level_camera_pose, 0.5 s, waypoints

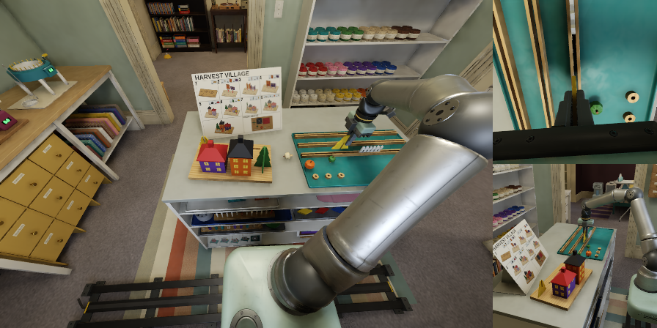R 440 497 520, 0 100 1, 9 1 -100, 5. Base. Head -2 51. Camera 589, 0 78 62, 100 0 0
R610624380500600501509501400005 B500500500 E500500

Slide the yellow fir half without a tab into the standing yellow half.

R560616383500600500552500414000
